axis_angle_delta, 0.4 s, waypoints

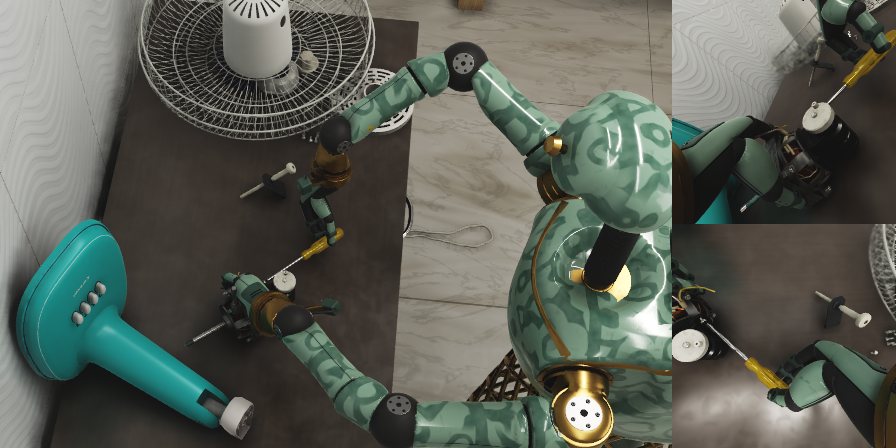R 426 -169 49, -33 63 -71, 56 -47 -68, 10, tips 12 27 104, 17 50 106, 3 50 106. L 531 -36 49, 13 -11 -99, -68 72 -17, 71, tips 4 1 103, 19 -84 106, 4 -81 105. Camera 373 714 1615, 2 -50 -86, -100 -9 3

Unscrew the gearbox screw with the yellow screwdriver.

right position: -0.1 0.1 0.3; rotation: -0.72 -0.69 -0.01 30.7; gripper: 0.1; thumb: 0.3 1.6 -0.6; index: -0.1 -1.5 -0.6; middle: 0.1 -0.5 -0.3
left position: -0.1 -0.1 -0.4; rotation: -0.70 -0.09 -0.70 0.5; gripper: 5.6; thumb: 1.1 -4.8 -1.0; index: -0.2 3.1 0.2; middle: 0.0 1.7 -0.1
